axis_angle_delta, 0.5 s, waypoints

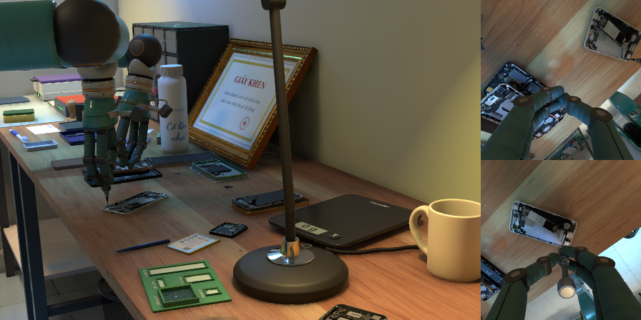R 470 -81 68, 0 0 -100, -61 -80 0, 4, tips 0 -11 145, 12 10 146, -12 11 146. L 552 70 52, -28 -13 -95, -70 -65 30, 0, tips 0 5 145, 12 -3 147, -12 -5 146. Base. Camera 172 -1256 391, 43 87 -25, 90 -45 -2

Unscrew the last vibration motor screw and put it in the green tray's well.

right position: 0.0 0.0 -0.5; gripper: 0.0; thumb: 0.0 2.1 -1.1; index: 0.0 -1.5 -0.7; middle: 0.0 -1.8 -0.8
left position: 0.0 0.0 0.0; thumb: 0.0 -0.2 0.0; index: 0.0 0.2 -0.1; middle: 0.0 0.1 -0.1
base: 0.0 0.0 0.0
